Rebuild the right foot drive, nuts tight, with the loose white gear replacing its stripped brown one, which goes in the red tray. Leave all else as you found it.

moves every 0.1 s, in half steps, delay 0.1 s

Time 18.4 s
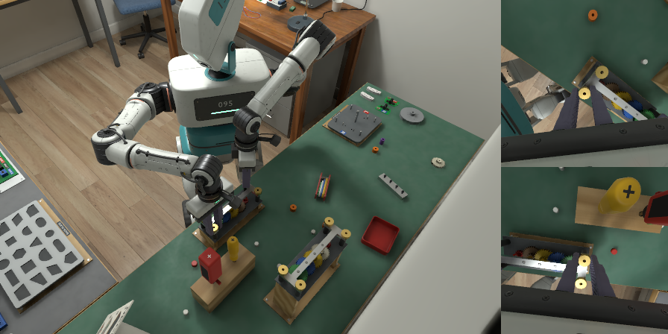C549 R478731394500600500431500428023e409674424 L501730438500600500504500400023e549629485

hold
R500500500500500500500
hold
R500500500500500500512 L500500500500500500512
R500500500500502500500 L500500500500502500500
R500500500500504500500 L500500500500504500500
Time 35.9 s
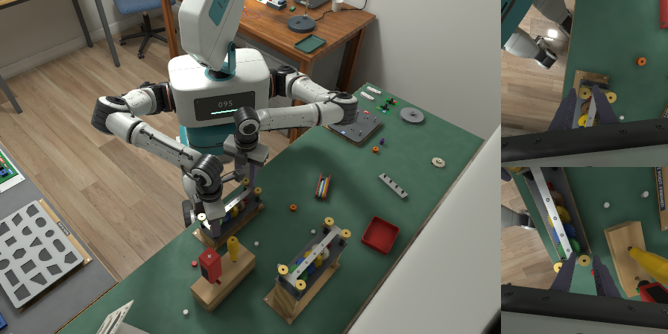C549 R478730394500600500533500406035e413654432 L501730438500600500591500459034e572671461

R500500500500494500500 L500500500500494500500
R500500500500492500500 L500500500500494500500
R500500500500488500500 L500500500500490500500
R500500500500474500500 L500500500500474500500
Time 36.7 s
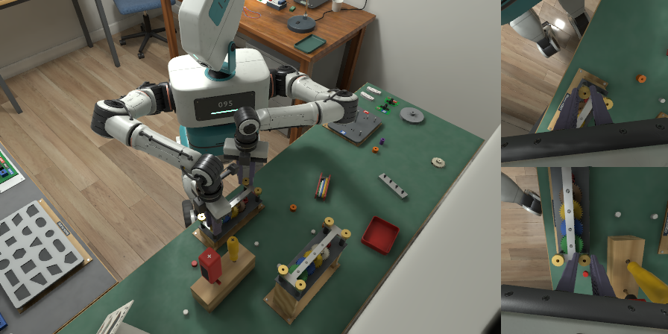C549 R478730394500600500567500426024e412656431 L501730438500600500600500498023e572669462

R500500500500380500500e491520491 L500500500500380500500
R500500500500380500500 L500500500500380500500
R500500500500380500500 L500500500500380500500
R500500500500380500500e497518492 L500500500500380500500e494468513
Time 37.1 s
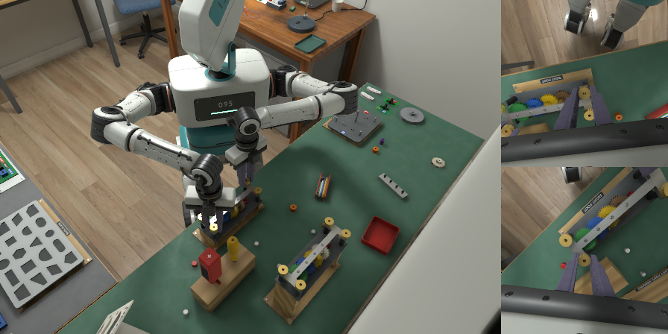C549 R478730394500600500600500505024e411661429 L501730438500600500565500576023e571664464

R500500500500380500500 L500500500500380500500
R500500500500380500500e499514494 L500500500500380500500
R500500500500380500500 L500500500500380500500
R502500500500380500500 L500500500500382500500e488462518
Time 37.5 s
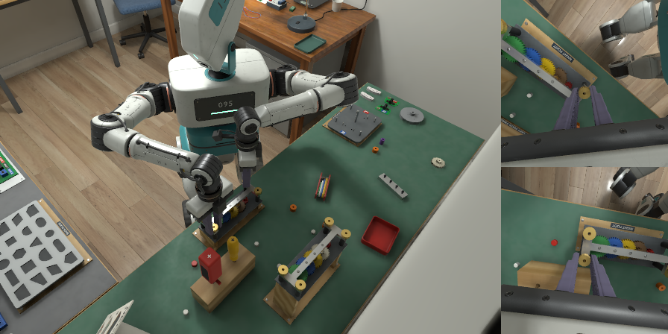C549 R478730394500600500558500581024e410665427 L501730438500600500481500598023e570657467

R502500500500380500500 L500500500500382500500
R502500500500380500500e501512496 L500500500500380500500
R500500500500380500500 L500500500500380500500
R500500500500380500500 L500500500500380500500e479462521
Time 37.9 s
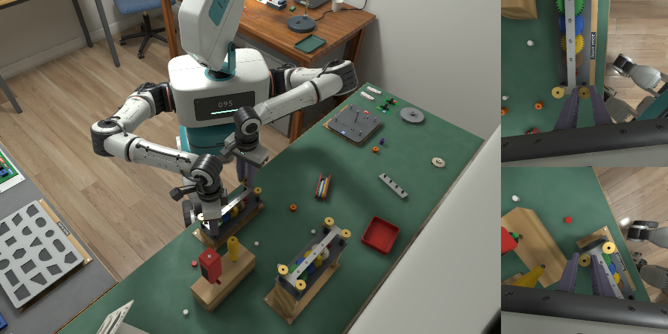C549 R478730394500600500473500596024e410668426 L501730438500600500412500547023e567649471

R500500500500382500500 L500500500500380500500
R500500500500382500500e498508498 L500500500500380500500
R500500500500380500500 L500500500500380500500
R500500500500380500500 L500500500500382500500
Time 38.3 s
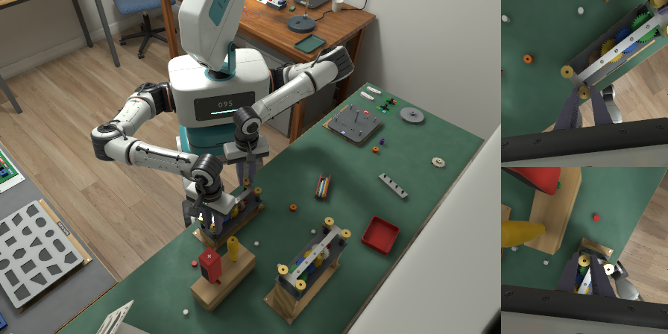C549 R478730394500600500408500539024e410671425 L501730438500600500408500460023e563641476

R500500500500380500500e501510496 L500500500500382500500e464462529
R500500500500380500500 L500500500500380500500
R500500500500388500500 L500500500500388500500
R500500500500430500500 L500500500500430500500
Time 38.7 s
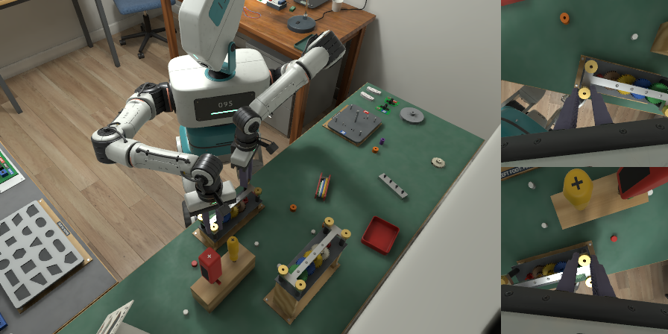C549 R478730394500600500412500452024e410674424 L501730438500600500474500403023e555634482

R500500500500474500500
hold
L500500500500500500500
hold
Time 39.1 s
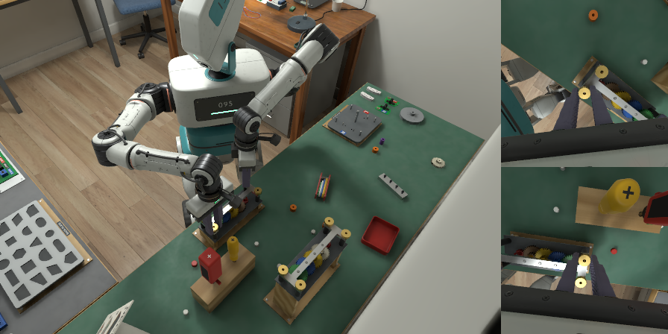C549 R478730394500600500431500427024e410675424 L501730438500600500505500400023e552631484

R500500500500502500511 L500500500500500500512
L500500500500504500500
R500500500500504500500e500492502 L500500500500506500500
R500500500500508500500 L500500500500506500500
R500500500500512500500 L500500500500510500500
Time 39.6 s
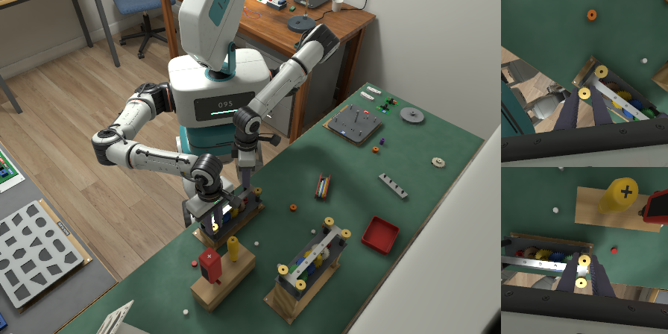C549 R478730394500600500430500429033e410675424 L501730438500600500502500400033e552631484

R500500500500526500500 L500500500500526500500
R500500500500546500500 L500500500500546500500
R500500500500576500500 L500500502500576500500
R500500500500600500500e501484504 L500500500500600500500
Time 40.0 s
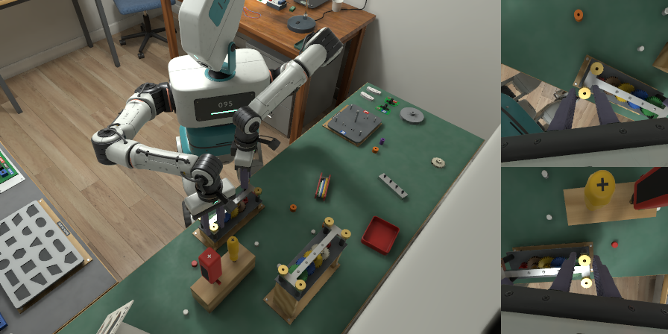C549 R478730394500600500413500451035e410674424 L501730438500600500476500403035e554633482

R500500500500610500500 L500502500500612500500
R500500500500614500500 L500500500500614500500
R500500500500614500500e503488504 L500500500500614500500e525530478
R500500500500614500500 L500500500500612500500
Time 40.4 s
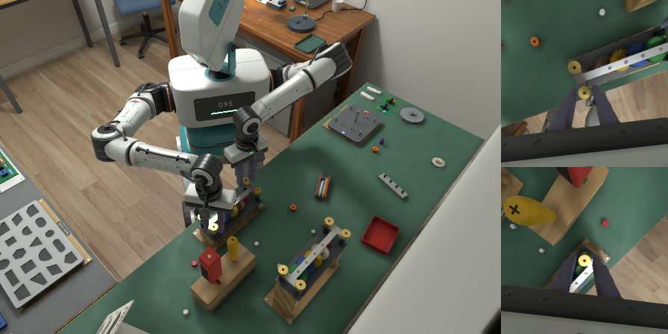C549 R478730394500600500405500531035e409672424 L501730438500600500412500453035e562640477

R500500502500614500500 L500500500498612500500
R500500500500614500500e503486504 L500500500500614500500
R500500500500614500500 L500500500500614500500
R500500500500614500500e503484506 L500500500500614500500
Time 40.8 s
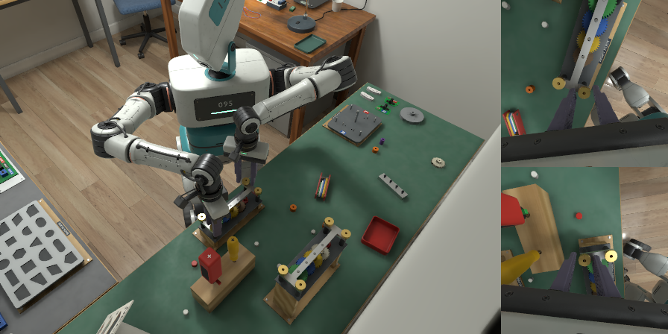C549 R478730394500600499461500592035e410669425 L501730438500600500406500535035e566648472

R500500500500614500500 L500502500500614500500
R500498500500614500500e503484506 L500500500500612500500e510528487
R500500500500614500500 L500500500500612500500
R500500500500614500500e503482508 L500500500500614500500
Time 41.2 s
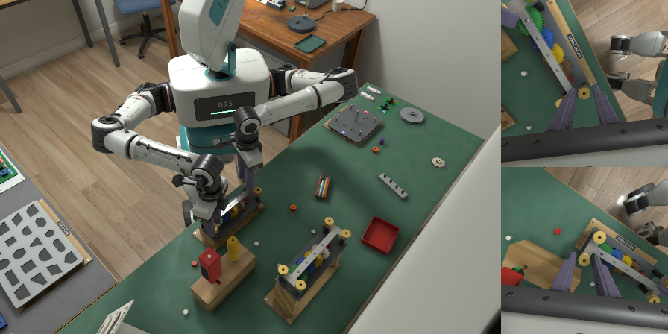C549 R478730394500600500543501590035e410666426 L501730438500600500464500593035e569655468

R500502500500614498500 L500502500500614500500
R500498500500614498500 L500500500500614500500e507526489
R498500500500614500500 L500500500500614500500
R500500500500614500500e507478509 L500500500500614500500
